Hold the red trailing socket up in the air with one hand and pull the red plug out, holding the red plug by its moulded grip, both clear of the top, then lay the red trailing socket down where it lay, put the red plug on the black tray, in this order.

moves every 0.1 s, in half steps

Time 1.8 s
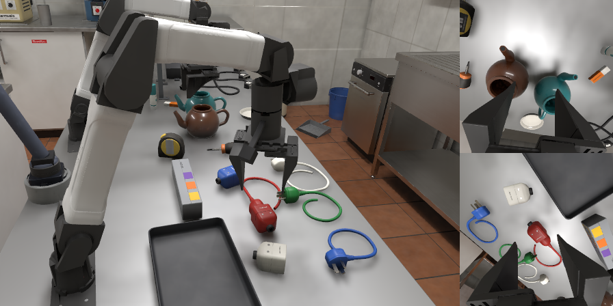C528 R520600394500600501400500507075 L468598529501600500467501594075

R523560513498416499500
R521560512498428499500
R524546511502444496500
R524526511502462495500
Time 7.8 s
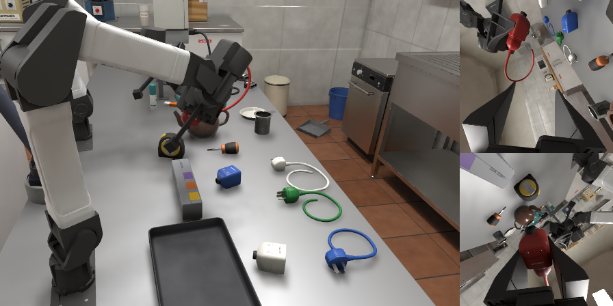C528 R479582450472536589415448494042 L474577485575502434538581545075

R449448584533468543500 L485438425497556448500
R459454562526472534500 L483446435501550454500
R471458540 L480458452504540462500
R484466521515486511500 L482470468505528474500
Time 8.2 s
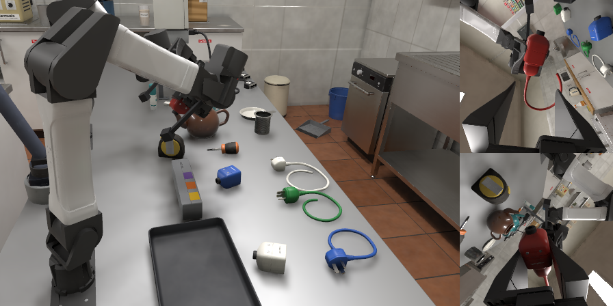C528 R473579461456520587429433479042 L474571475556488418562573531075

hold
R498482505 L489488491
hold
hold
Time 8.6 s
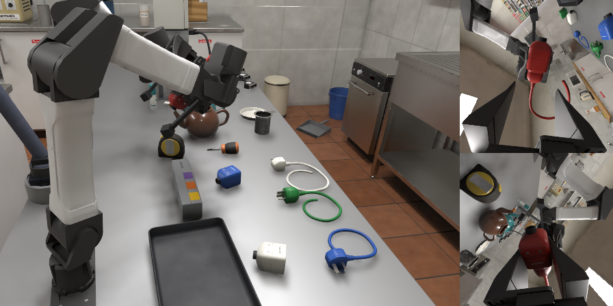C528 R472577462453516587431432475042 L473569473549486414568568528075

hold
L500500491502502496495
L506500483502502496491
L513498466502502495500
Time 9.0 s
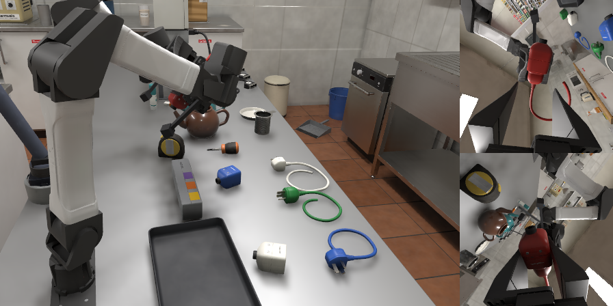C528 R472576462453516587431432475042 L472568472548486414569567527066

L525498454
L535496448502496496500
L541498448
L539500458
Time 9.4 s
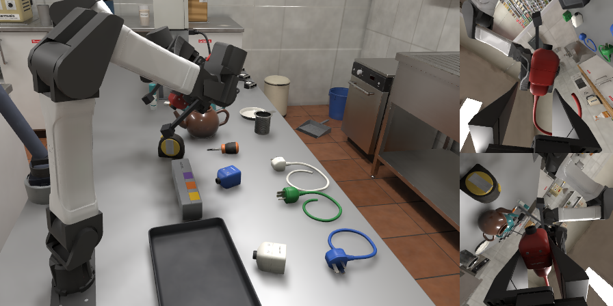C528 R472576462453516587431432475042 L475567464545485412572564526066

L532504473501492503497
L524506487501492503497
hold
hold
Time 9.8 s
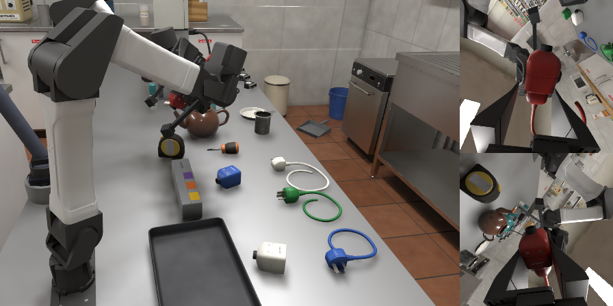C528 R472576462453516587431432475042 L478567460547485413571564527063

hold
hold
hold
L508504501499498502460
L508504501499498502460
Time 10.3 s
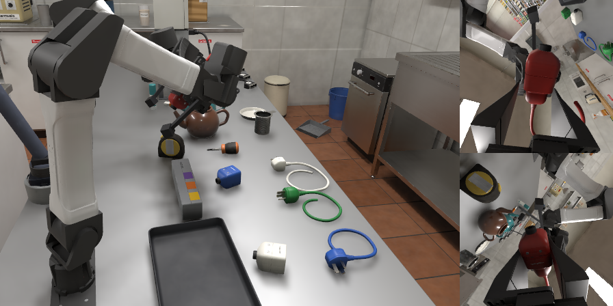C528 R472577462454516587431432476042 L478567460547485413572564527053

L508506501501496503460
L510508502500494504460
L512508503500494504460
L513510506500494504460
hold
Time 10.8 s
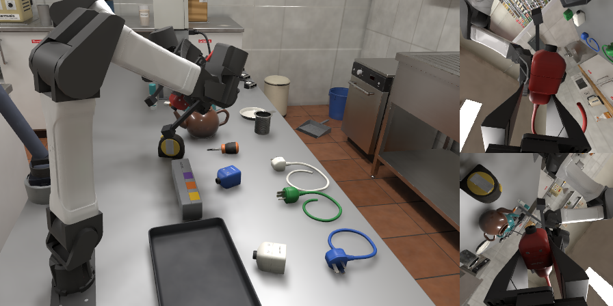C528 R472577462453516587431432475042 L477566460545485412572564526046

hold
hold
hold
hold
hold
hold
hold
hold
hold
hold
hold
hold
hold
hold
hold
hold
hold
hold
hold
hold
hold
hold
hold
hold
hold
hold
hold
hold
hold
hold
hold
hold
L514510504
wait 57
L514510504501492503511
hold
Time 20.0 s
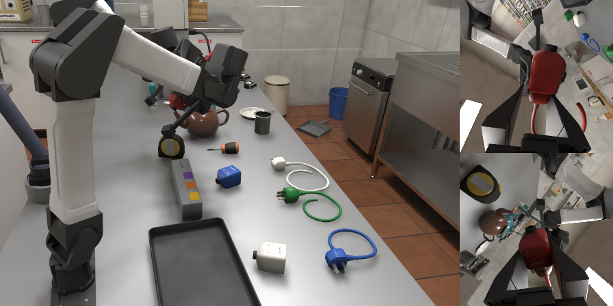C528 R472577462452516586431432474042 L477566460545485412572564526045

hold
hold
L508506506
L507502514
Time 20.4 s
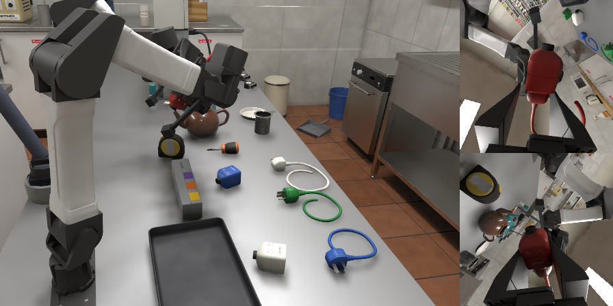C528 R472577462452516586431432474042 L478567460546485413572564527057

L505502518
hold
L502500510499498502500
hold
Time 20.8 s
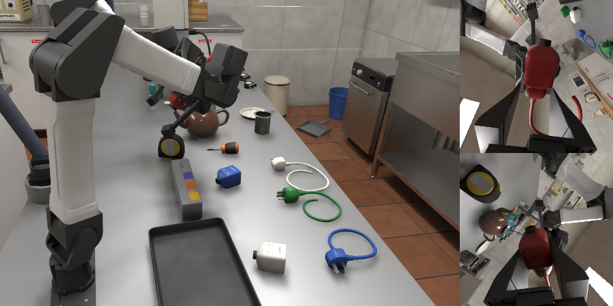C528 R472577462453516587431432475042 L479567462548485414571564529056

hold
L498500499499500502460
L498500499499500502460
L498500499499500502460
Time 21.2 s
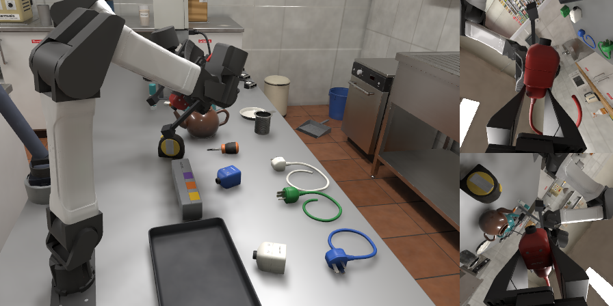C528 R472577462453516587431432475042 L479567462548485414571564529037

L500502500499500502490
L500502500499500502490
L499502502499500502490
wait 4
R494490499504496502500 L502498501500498500500
R491494496500494504500 L506490505499494497500
R479500488495492511500 L516474514495486491500
R465510480488488521500 L527456523492478483500
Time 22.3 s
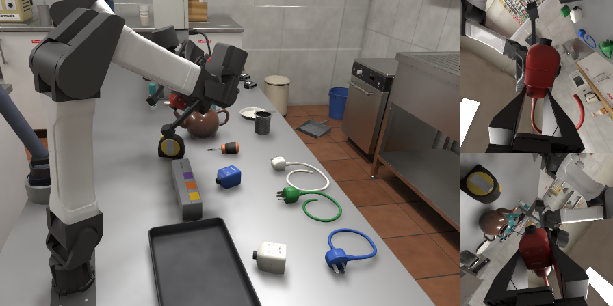C528 R472577462453516587431432475042 L479566462549485414571564529033

R450520469481484533500 L540438533489468475500
R438532459472480542500 L555418543484458467500
R427538452468478551500 L565400551481448460500
R421542447464476556500 L572384559478440453500
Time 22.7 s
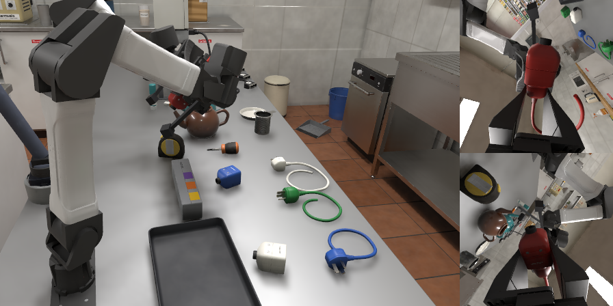C528 R471577462452516586433430475042 L479566463549485414571564529033

R423540448464476556500 L576378561474438451500
R428532450 L576376561475438449500
L545416540481460465500
hold
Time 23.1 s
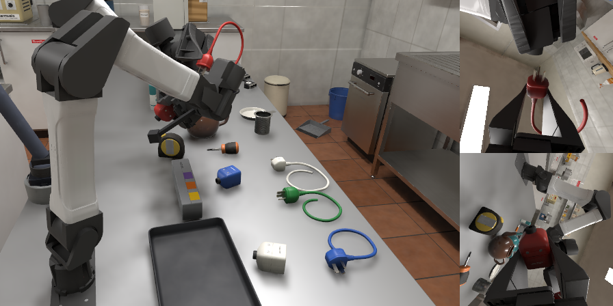C528 R463583456441517579450415482042 L488553470563468430573554542033

hold
R492500494
hold
hold
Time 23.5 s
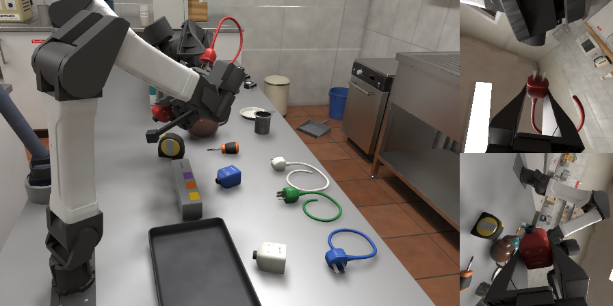C528 R462583455440517578452414483042 L489551471565465432574552543033

R499500493499498502500 L497492501499496497500
R506500487499502497500 L493496497500496500500
R522502475498508484500 L482506485504496506500
R540504461496514470500 L476520476509496515500
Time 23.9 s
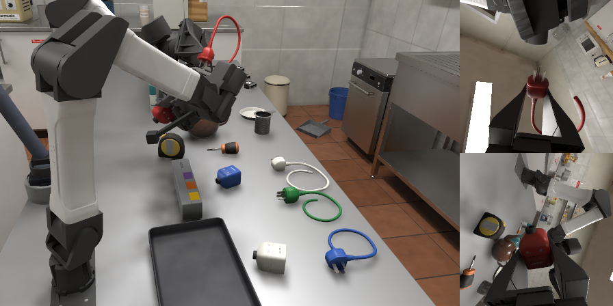C528 R464583454442519580450415484042 L487550470565465432573552543033

R561508448491520452500 L468538464517496525500
R571518435484520442500 L463552457524496530500
R575528426477518435500 L462566454532496536500
R577536416469514433500 L460578453538496541500
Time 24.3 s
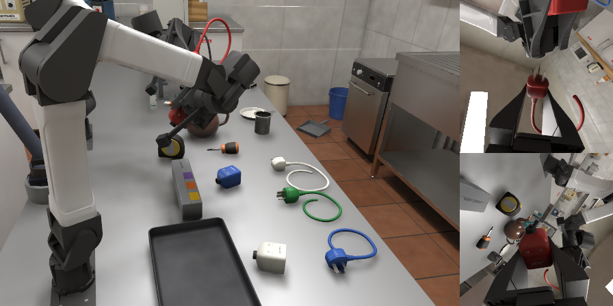C528 R475582447459534585428431493042 L479552462566477429570554547033

R577538412463510431500 L460588453546498543500
R578538410459504431500 L456592456553500544500
R579534408454498433500 L454598457561504541500
R579532408451492434500 L448602459568506539500
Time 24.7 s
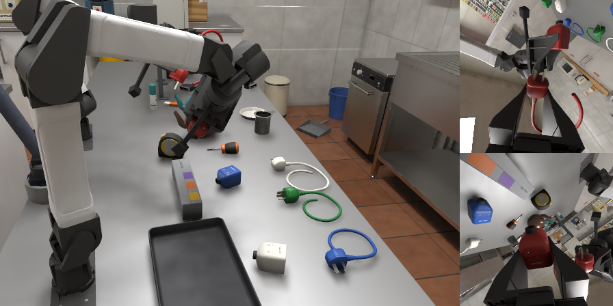C528 R486585438476554581411454504042 L473558454566498425564553555033

R581532407446486436500 L442602458573512537500
R582536405441482441500 L438600463577516535500
R583534404438476443500 L433600468581522530500
R582530401436472447500 L432600471584526527500
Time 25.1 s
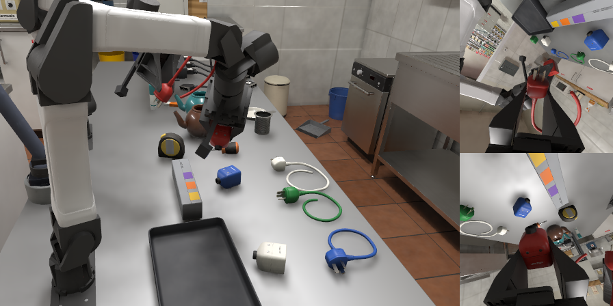C528 R500588426493577563401487506042 L465567443556532423565541564033

R580526400434468452500 L432596476587530522500
R580526400433464459500 L432588480587534517500
R577530403432460465500 L432582485586538513500
R573538406432456471500 L435574488585542510500
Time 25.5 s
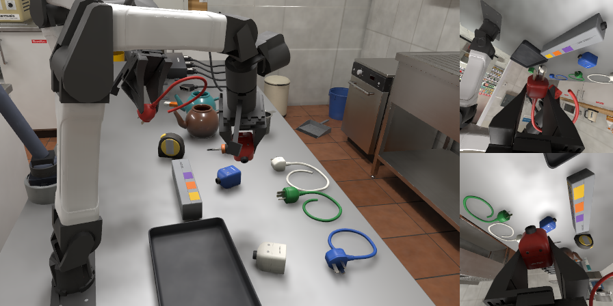C528 R512592415503592539401507492042 L456576435539562432574523563033

R568562412432454480500 L436568491584546509500
R564584417435454488500 L439564494583548507500
R554602430443458494500 L440562497579552505500
R545608444454464499500 L441566500579554505500
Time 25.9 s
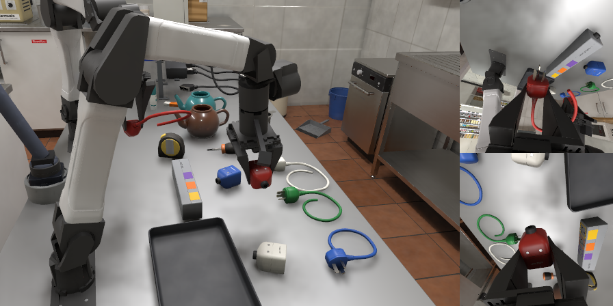C528 R520604405501599511404505472042 L448584428523583450587505548033

R534598463469474501500 L443576500576556506500
R529580480480482500500 L448590503577556509500
R522560490 L453608507576554512500
R517546497 L460618511571550512500
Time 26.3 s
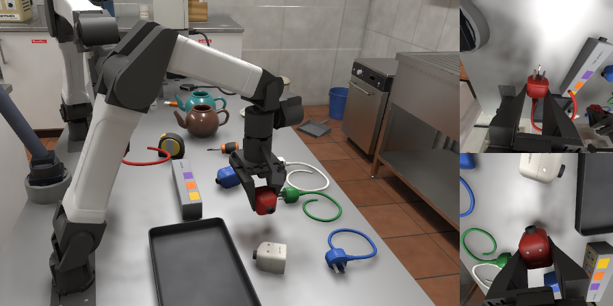C528 R522616401498600501407499463042 L441598424508597477597498524033

R513544499 L472606514560542512500
R513544501 L483580514544530509500
R512548503 L494546513526520505500
R512546503 L500522509
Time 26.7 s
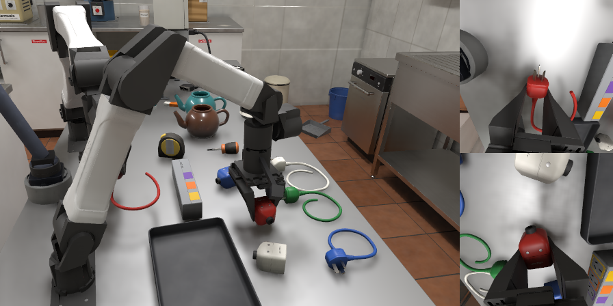C528 R522623401498600500407498463042 L437611425500600498600500509033

R513540501
R513528501
R513518501
hold
hold
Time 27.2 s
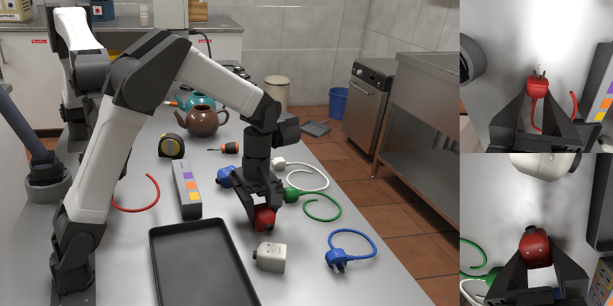C528 R522627401499600500407499463042 L437611425500600499600500508033

R508504501502498496533 L503506503
R504502500 L503514503
L503532503
R500498500 L504550502503502499500
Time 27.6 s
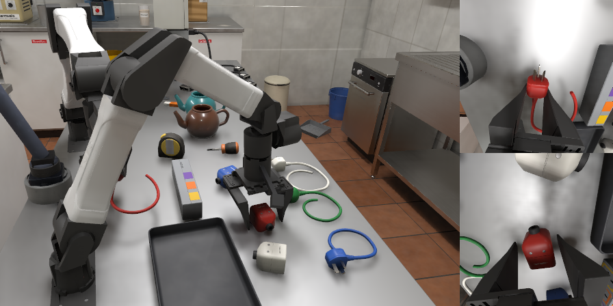C528 R523627401501600501407501462074 L437613426499600499600501508033

R495496498 L507564499
R495488498 L510570493
R495464498 L510564492
R495434498500500500500 L511550490
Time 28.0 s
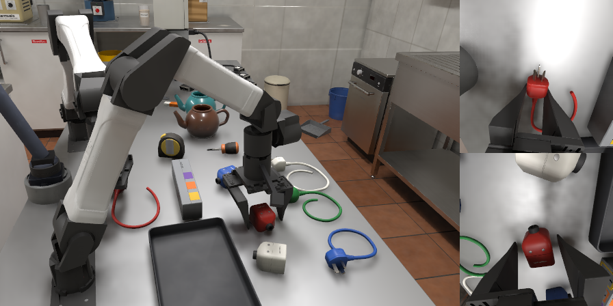C528 R524625401501600501407501462075 L436622427498600502600502508033

R496398498 L511532490
R494376495498500499500
R488374492497500501500
R480386486
